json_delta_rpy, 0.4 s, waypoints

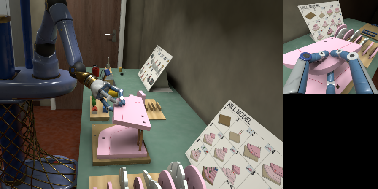R 428 -549 205, 70 -61 -39, -71 -51 -48, 16, tips 0 -14 143, 11 2 142, -20 11 147. Base. Camera 294 -1454 617, 22 90 -36, 98 -20 9

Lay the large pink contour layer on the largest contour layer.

{"arm": {"position": {"x": 0.9, "y": 0.9, "z": -9.7}, "rotation": {"roll": 0.7, "pitch": -0.9, "yaw": -0.9}, "grip": 0.01, "thumb": {"thumb_x": 0.0, "thumb_y": 5.9, "thumb_z": -2.2}, "index": {"index_x": -8.9, "index_y": 2.8, "index_z": -3.0}, "middle": {"middle_x": 16.3, "middle_y": -12.7, "middle_z": -9.0}}, "base": {"forward": 0.2, "left": -0.3, "turn_left": 0.0}}
